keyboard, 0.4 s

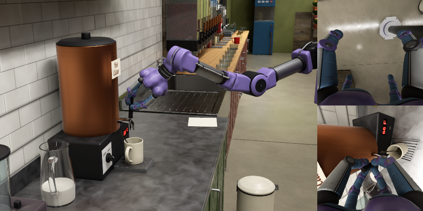R -113 424 1557, -70 69 18, 30 51 -80, 17, tips 0 -19 178, 18 -1 178, -1 17 178, -18 1 178. L 742 262 1175, 0 100 0, -45 0 89, 195, tips 0 110 179, 110 0 179, 0 -110 179, -110 0 179. Camera 1603, 0 27 96, 100 2 0

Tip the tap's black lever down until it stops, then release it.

R> d18 f6 s6 i2 j10 x17 thumb 0 3 -3 index -4 1 -4 middle 0 -4 -4 ring 4 -1 -4
